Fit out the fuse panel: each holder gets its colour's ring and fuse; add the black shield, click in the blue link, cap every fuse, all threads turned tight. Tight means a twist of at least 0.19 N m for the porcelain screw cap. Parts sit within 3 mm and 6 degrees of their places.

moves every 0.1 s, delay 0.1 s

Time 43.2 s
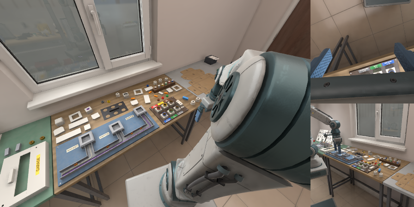C544 R567613338501600500405501469110e530521266

hold
B500500497
B500500491
B500500480
B500500470
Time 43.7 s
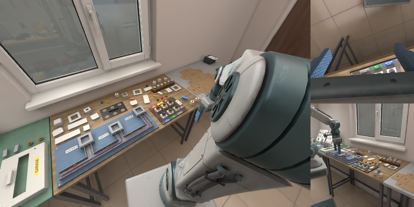C544 R567613338501600500405501469110e530521266

B500500460
R501500500 B500500453
B500500445
B500500439
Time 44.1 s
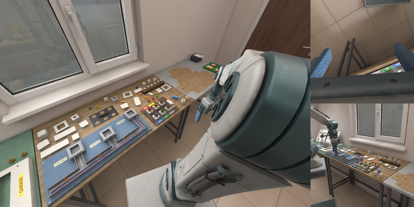C544 R568613338501600500405501469110e530521266

B500500433
B500500428
B500500423
B500500420
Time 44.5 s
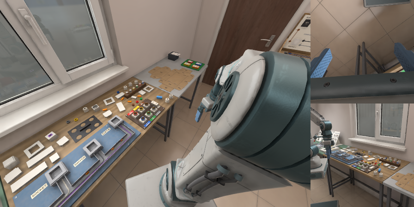C544 R568613338501600500405501469110e530521266

B500500418
B500500418
B500500419
B500500420
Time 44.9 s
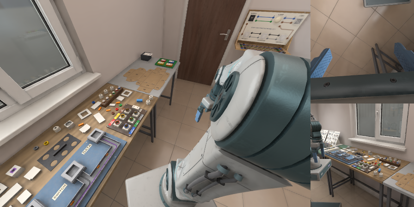C544 R568613338501600500405501469110e530521266

B500500423
B500500427
B500500433
B500500439
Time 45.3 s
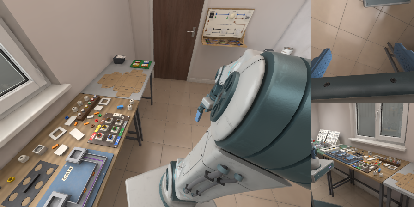C544 R568613338501600500405501469110e530521266

B500500446
B500500454
B500500463
B500500472
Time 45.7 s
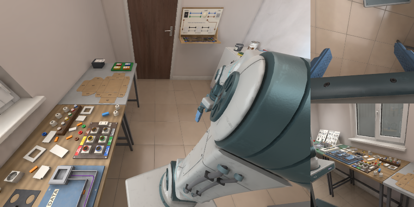C544 R568613338501600500405501469110e530521266

B500500481
B500500490
R499500500 B505500498
B515500501
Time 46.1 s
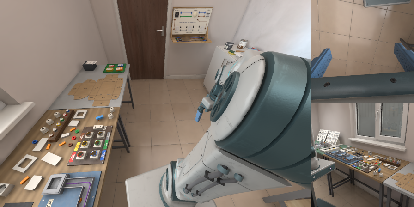C544 R568613338501600500405501469110e530521266

B523500501
B522500501
hold
B503500504
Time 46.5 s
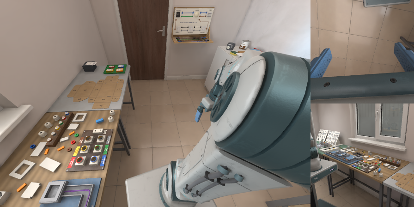C545 R567613338501600500405501469110e530521265

B502500511
B505500520
B508500529
B510500536
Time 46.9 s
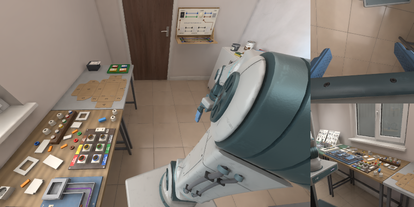C544 R567613338501600500405501469110e530521266

B512501542
R499500501 B514501548
B516501553
B518501558
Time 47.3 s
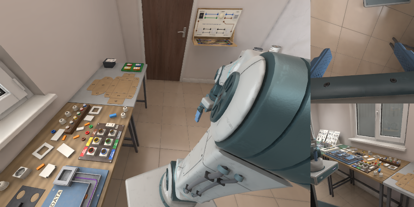C544 R567613339501600500405501469110e530521265

B520501564
B521501569
B522502574
B522502578
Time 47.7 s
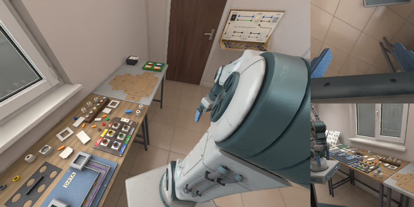C544 R567613339501600500405501469110e530521265

B523502580
B524502580
B525502582
B525502583
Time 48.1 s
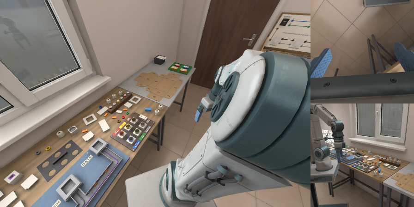C544 R567613339501600500405501469110e530521265

B525502583
B525502582
B524502581
B523502579
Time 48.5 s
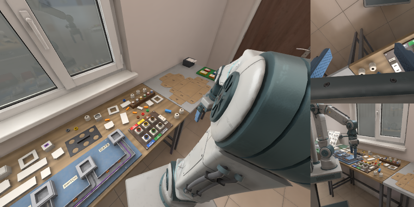C544 R567613339501600500405501469110e531521265

B523502575
B522502571
B520502567
B519502563
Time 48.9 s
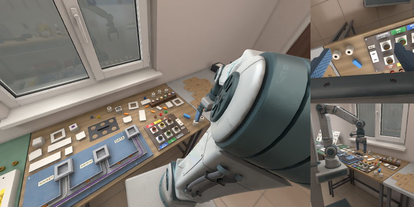C544 R567613338501600500405501469110e530521265

B518502558
B516502552
B513501545
B511501539
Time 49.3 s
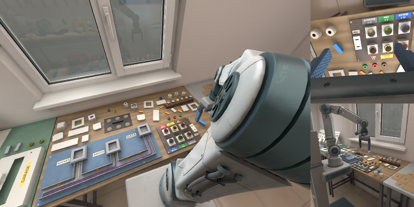C544 R567613338501600500405501469110e530521265

B510501533
B508501527
B505501518
R501500499 B503501511
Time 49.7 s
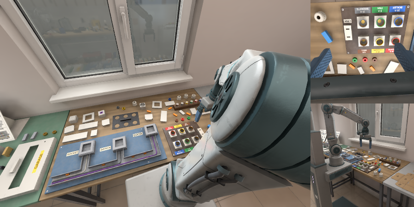C544 R567613338501600500405501469110e530521266

hold
hold
hold
hold
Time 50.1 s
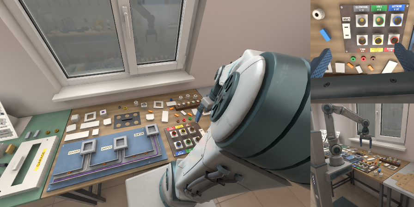C544 R567613338501600500405501469110e530521266

hold
R497502510500500500497 B500500500
R494504522500500500474
R490506536
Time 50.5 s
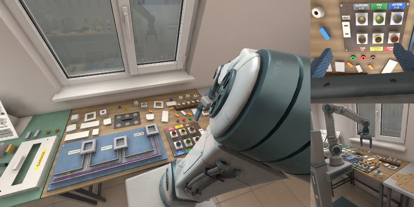C544 R567613342501600500405501469092e530521268

R488508544500500500472
R487509549
R486510552500500500478
R486513551
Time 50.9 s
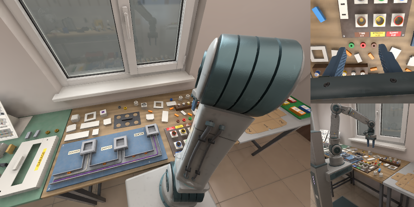C544 R561617361501600500405500469041e530521285

R487517546
R491519533
R495519519
R498512508
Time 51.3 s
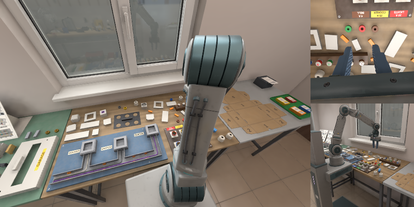C544 R557624378501600499405500469034e529526304

hold
hold
hold
hold
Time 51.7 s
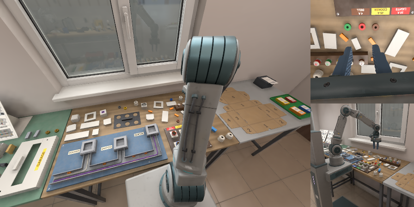C544 R556626379500600500405500469034e529527307

R500503500e500504500
R500509500e500510501
R500516500e500516501
R500522500e500520501
R500526500e500522503
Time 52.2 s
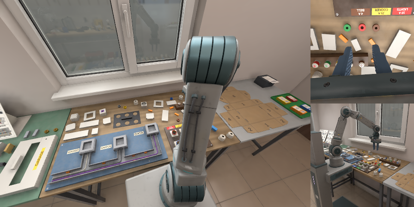C544 R556627379500600500405500469034e529527307

R500524500e500521502
R500520500e500520500
R500519500e500520499
R500520500e500520500
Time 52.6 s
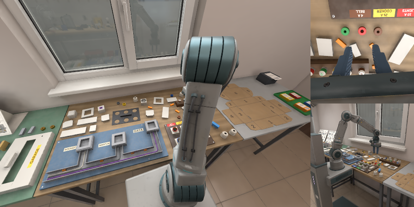C544 R556628379500600500405500469034e528527308

R500520500e500520500
R500520500e500520500
R500519500e500520499
R500519500e500520499
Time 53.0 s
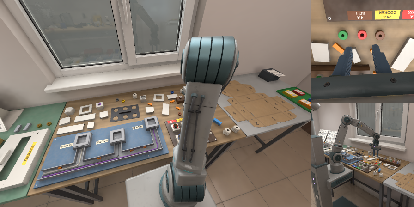C544 R556628379500600500405500469034e529527308

R500520500e500520500
R500520500e500520500
R500519500e500520499
R500514500e500520497
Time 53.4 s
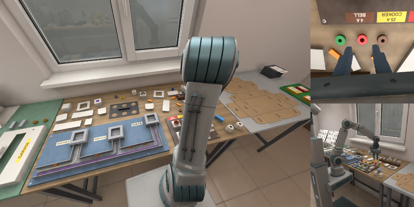C544 R556628379500600500405500469034e529527308

R500508500e500514497
hold
hold
hold
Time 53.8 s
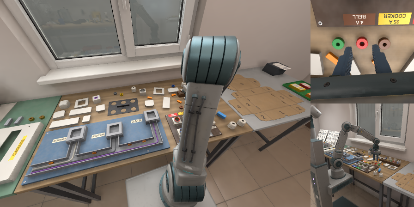C544 R556626379500600500405500469034e529527307

hold
hold
R500508500
R501516500
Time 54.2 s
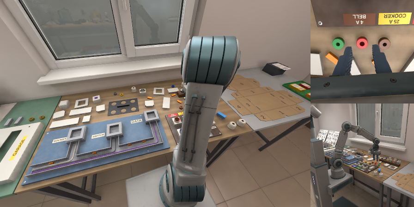C544 R556626380500600500405500469034e529527307

R500518500
R500515500
R500512500
R500508500
